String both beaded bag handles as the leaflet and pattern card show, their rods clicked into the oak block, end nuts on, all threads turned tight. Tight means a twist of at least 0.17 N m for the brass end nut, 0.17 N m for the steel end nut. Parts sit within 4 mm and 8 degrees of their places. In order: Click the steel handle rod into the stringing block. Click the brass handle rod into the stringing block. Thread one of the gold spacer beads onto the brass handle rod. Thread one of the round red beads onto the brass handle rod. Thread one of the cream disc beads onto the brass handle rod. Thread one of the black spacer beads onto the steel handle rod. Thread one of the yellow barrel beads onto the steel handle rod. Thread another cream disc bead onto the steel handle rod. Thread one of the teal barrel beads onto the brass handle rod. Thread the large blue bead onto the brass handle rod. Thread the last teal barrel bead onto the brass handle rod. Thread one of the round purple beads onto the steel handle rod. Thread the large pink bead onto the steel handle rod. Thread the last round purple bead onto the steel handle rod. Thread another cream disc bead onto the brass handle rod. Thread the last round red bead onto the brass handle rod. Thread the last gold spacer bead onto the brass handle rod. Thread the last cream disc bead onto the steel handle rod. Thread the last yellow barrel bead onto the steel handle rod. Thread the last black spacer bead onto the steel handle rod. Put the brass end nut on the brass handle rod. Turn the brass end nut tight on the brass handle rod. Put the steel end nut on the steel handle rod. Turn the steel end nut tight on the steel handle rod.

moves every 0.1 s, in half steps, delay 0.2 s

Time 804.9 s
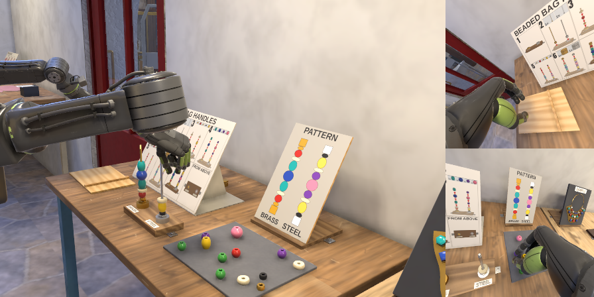C516 R471589506497595530600500509005t515531624i516559627m506543573r490540565l479539559e473531418 L390587609500600500440500420025t515473625i523433625m506434626r490460566l479461560e298542582

R544560480502468500500i500502499
R544560480502468500500e490524455
R546560480502468500500
R544558482502468500500
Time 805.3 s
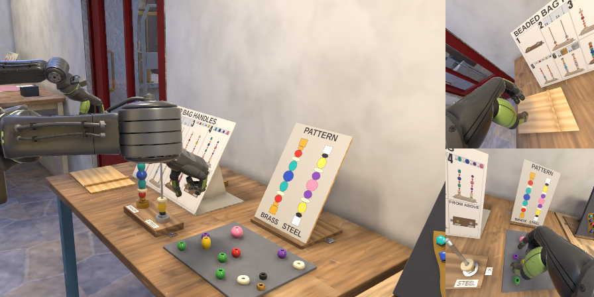C516 R481603502490595529595500532020t515522624i515571625m506543574r490540566l479539559e472540406 L390587609500600500440500420025t515473625i523433625m506434626r490460566l479461560e298542582

R540558483500470500500
R533556488500476500500
R521546493502484500500
R508530497
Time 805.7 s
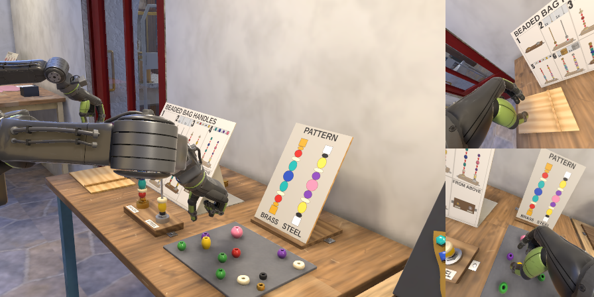C516 R490616499483595526585501553020t515522624i515571625m506543574r490540566l479539559e471545401 L390587609500600500440500420025t515473625i523433625m506434626r490460566l479461560e298542582

R500514498
R500502500500500498500
hold
hold
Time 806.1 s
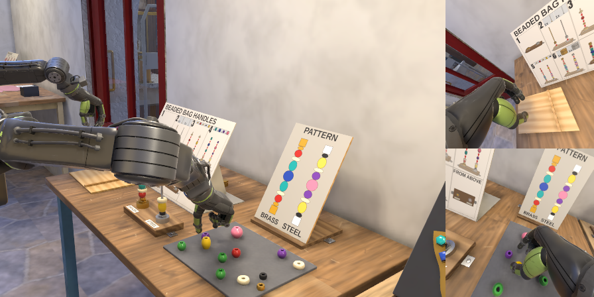C516 R492623498482595525582500558020t515522624i515571625m506543574r490540566l479539559e471547401 L390587609500600500440500420025t515473625i523433625m506434626r490460566l479461560e298542582

R498498498
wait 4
R499502504
R497508510
R494518517
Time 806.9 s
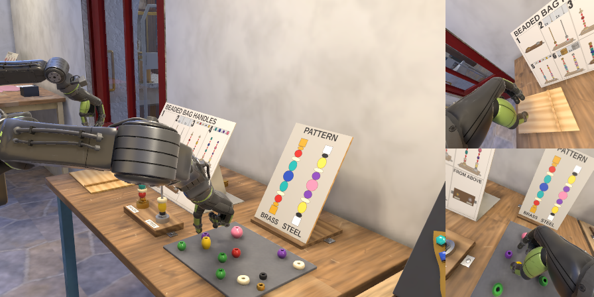C516 R492623498482595525582500558020t515522624i515571625m506543574r490540566l479539559e471547401 L390587609500600500440500420025t515473625i523433625m506434626r490460566l479461560e298542582

R495526521
R494528517e508506527
R497524508e504508518 Le498498500
R498516500e501512506
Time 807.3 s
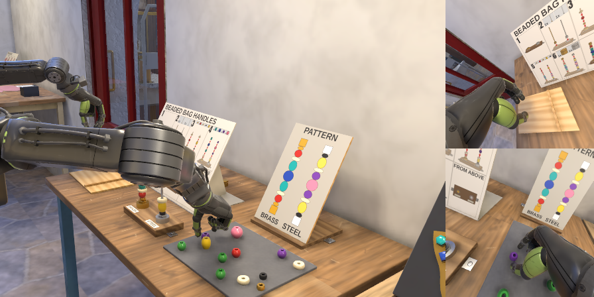C516 R491628503482595525582500558020t515522624i515571625m506543574r490540566l479539559e473549407 L390587609500600500440500420025t515473625i523433625m506434626r490460566l479461560e298542582

R498510498e500508502
Re500502500
hold
hold
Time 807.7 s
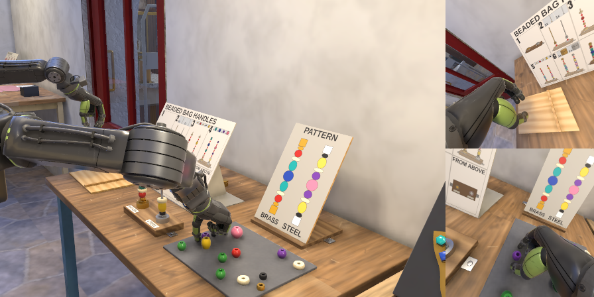C516 R491631503482595525582500558020t515522624i515571625m506543574r490540566l479539559e473551408 L390587609500600500440500420025t515473625i523433625m506434626r490460566l479461560e298541582

hold
Rt500506500i500496500
hold
Rt500505500i500496500
Rt500505500i500496500
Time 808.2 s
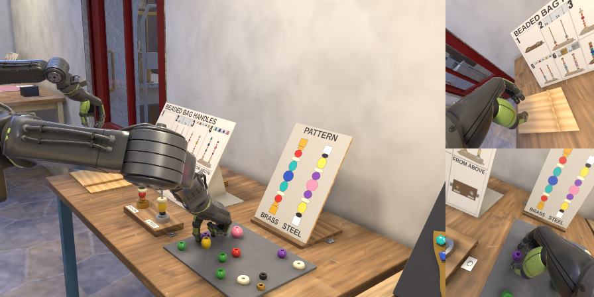C516 R491631503482595525582500558016t515525624i515569625m506543574r490540566l479539559e473551408 L390587609500600500440500420025t515473625i523433625m506434626r490460566l479461560e297541582

Rt500504500i500496500
Rt500504500i500496500
Rt500501500i500499500
Rt500505498i500494498m500500499r500500499l500500499
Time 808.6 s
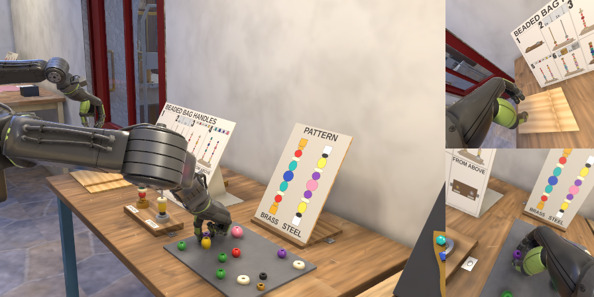C516 R491631503482595525582500558009t515530625i515565626m506543574r490540566l479539559e473551408 L390587609500600500440500420025t515473625i523433625m506434626r490460566l479461560e297541582

Rt501510497i501490497m500500497r500500497l500500497
Rt501513496i502488496l501500497
Ri502489497m500500497r500500497
Rm500500497r500500497l501501498
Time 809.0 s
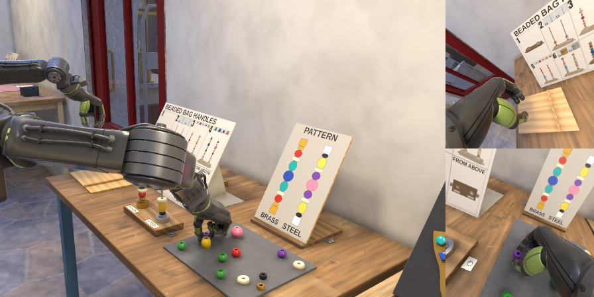C516 R491631503482595525582500558007t515531624i515564625m506543572r490540564l478539557e473551408 L390587609500600500440500420025t515473625i523433625m506434626r490460566l479461560e298541582

Rm500500497l501501498
Ri501489497m500500497r500500497l500500498
Rm500500497r500500497l500500498
hold
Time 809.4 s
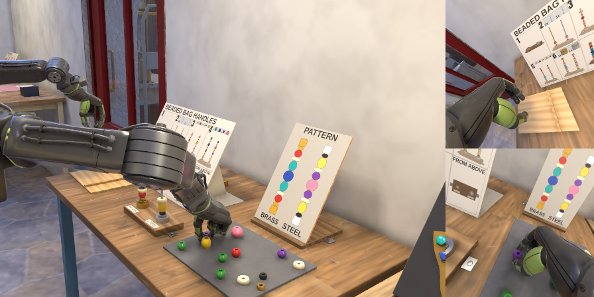C516 R491631503482595525582500558007t515532624i516564625m506543568r490540561l479540555e473551408 L390587609500600500440500420025t515473625i523433625m506434626r490460566l479461560e298541582

Rm500500497r500501497l500501498
hold
hold
R500490498t500510497i502490497m500501499r499501499l500501499
R498478498t500509498i502491498
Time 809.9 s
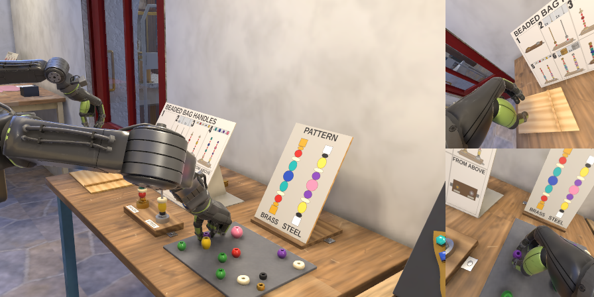C516 R491631503482595525582500558007t515532624i515564625m507544564r490541557l479541552e473551408 L390587609500600500440500420025t515473625i523433625m506434626r490460566l479461560e298541582

R492460501500502500500t500508498i501492498m500501499r500501499
R484444504500508500500t500507498r500502499
R471428510500516500500i501493498e500474498 Le502502500
R456420516500524500500e502470512
